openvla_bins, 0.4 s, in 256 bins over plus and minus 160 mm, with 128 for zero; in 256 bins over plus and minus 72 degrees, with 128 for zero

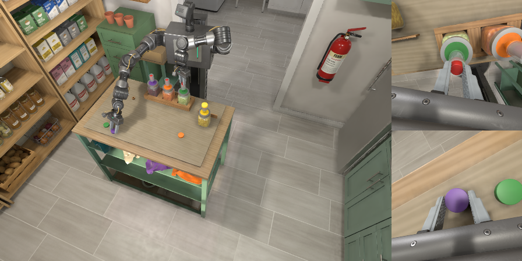R -574 -4 1643, -29 83 47, -79 -48 37, 40. L -90 -335 1625, 1 60 80, -72 -55 41, 21. Base. Camera 1341, -1 -59 -80

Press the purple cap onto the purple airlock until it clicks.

128 128 128 128 128 128 83 128 128 129 128 128 128 83 128 128 128
